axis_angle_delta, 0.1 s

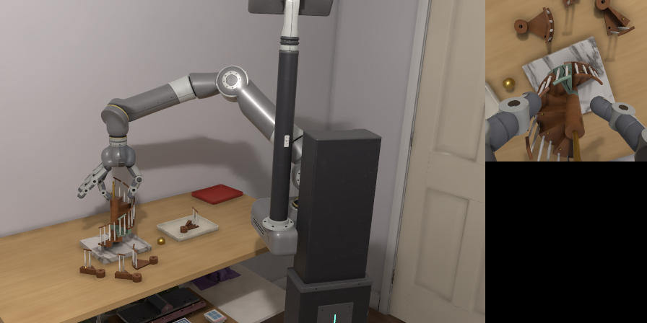R 369 583 239, 1 0 -100, -1 100 0, 53, tips 0 -39 176, 30 125 157, 0 37 178, -30 124 157. Base. Camera -1366 643 873, 92 -26 -29, -26 -96 4

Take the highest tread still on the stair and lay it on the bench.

position: 4.1 1.1 3.5; rotation: -0.05 0.06 -1.00 6.5; gripper: 5.2; thumb: 0.0 0.0 0.0; index: 0.0 0.0 0.0; middle: 0.0 0.0 0.0; ring: 0.0 0.0 0.0
